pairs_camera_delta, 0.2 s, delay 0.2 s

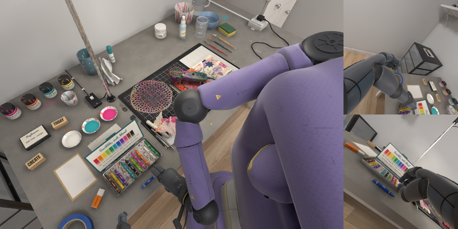R -37 227 648, -34 17 93, -61 -79 -7, 15, tips 25 53 95, 26 83 107, 7 83 107. L -117 224 311, -59 -35 73, 63 -76 15, 83, tips 17 11 104, 26 -92 107, 7 -92 107. Camera 713, 2 -53 -85

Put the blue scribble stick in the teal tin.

R: position x=-26 y=+32 z=+16 rotation rx=-1.5 ry=+0.8 rz=-1.4 grip=-1 thumb thumb_x=+0 thumb_y=+0 thumb_z=+0 index index_x=+0 index_y=+0 index_z=+0 middle middle_x=+0 middle_y=+0 middle_z=+0 | L: position x=+0 y=+0 z=+0 rotation rx=-0.1 ry=+0.0 rz=+0.0
